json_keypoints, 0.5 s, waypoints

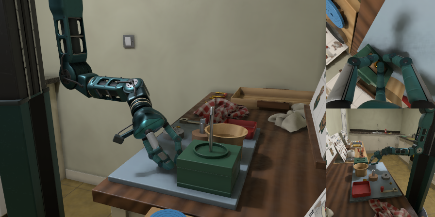R 411 -295 49, 51 -38 -77, 22 92 -31, 13, tips 0 -15 152, 13 8 152, -12 7 152. Base. Camera 411 -966 380, -3 96 -27, 100 2 -2
{"arm": {"points": [349.7, -248.9, 141.4, 407.3, -309.8, 54.0, 414.7, -279.3, 43.9], "thumb": [0.0, -15.2, 152.2], "index": [13.1, 7.5, 152.1], "middle": [-12.2, 7.0, 152.1]}, "base": [0.0, 0.0, 0.000]}

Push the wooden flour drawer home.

{"arm": {"points": [347.7, -247.6, 144.7, 404.4, -313.0, 58.9, 414.0, -273.4, 45.6], "thumb": [0.0, -20.3, 152.2], "index": [17.6, 10.5, 152.1], "middle": [-20.3, 11.8, 152.8]}, "base": [0.1, 0.0, 0.000]}
